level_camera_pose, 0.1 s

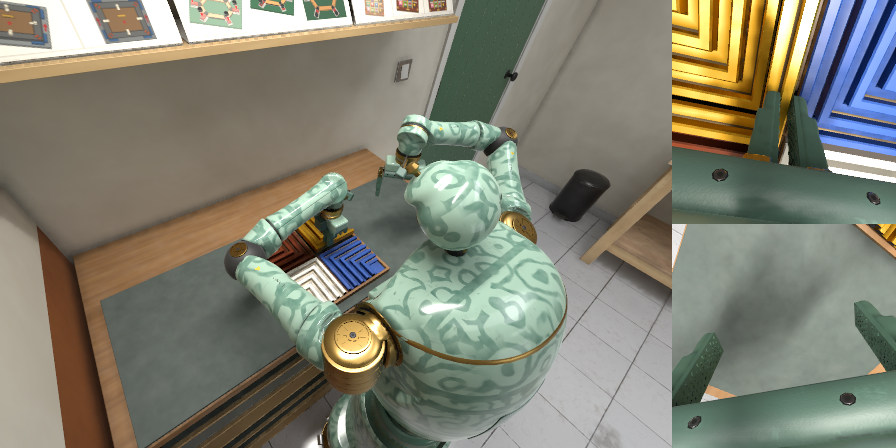R 231 585 723, 0 100 -1, -99 0 13, 110. L 25 706 626, 0 100 0, 60 0 -80, 9. Base. Camera 773, 5 71 70, 100 -7 0
R558646431500600499401500513110 L506676407500600500560500420009 B500500500

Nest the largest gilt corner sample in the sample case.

L506679407499600500561501420000
